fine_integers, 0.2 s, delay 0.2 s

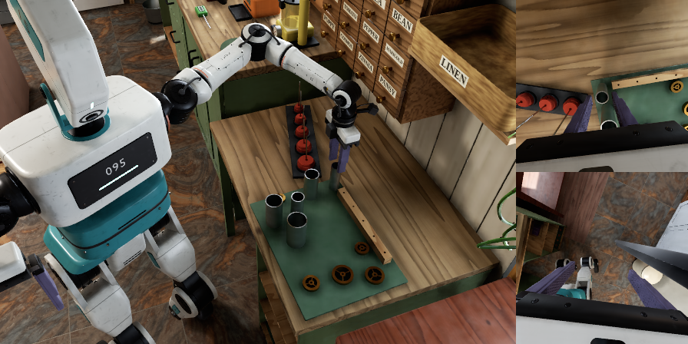R 300 -310 396, -1 0 -100, -22 -97 0, 128. L 314 605 122, 0 0 -100, 89 -45 0, 47. Base. Camera 852 -265 1128, -49 48 -72, 71 70 -2
29959,-31021,39642,-31204,3552,92,12800,31432,60496,12247,-26686,-16509,-19,4678,0,0,0

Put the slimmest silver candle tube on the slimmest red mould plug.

29987,-30996,39642,-31209,3552,95,12800,31463,60560,7954,-26701,-16494,-9,4678,-24,1,0
